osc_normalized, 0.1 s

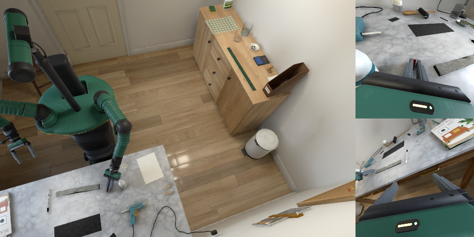R 230 -424 105, 80 18 -57, 1 -96 -29, 110. L 596 61 17, 66 -49 -57, -60 -80 0, 12. Base. Camera 930 363 1617, -41 20 -89, 32 95 7

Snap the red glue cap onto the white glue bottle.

[0.000, 0.000, 0.000, 0.000, 0.000, 0.000, -1.00, 0.000, 0.000, 0.000, 0.000, 0.000, 0.000, 1.00, 0.000, 0.000, 0.000]
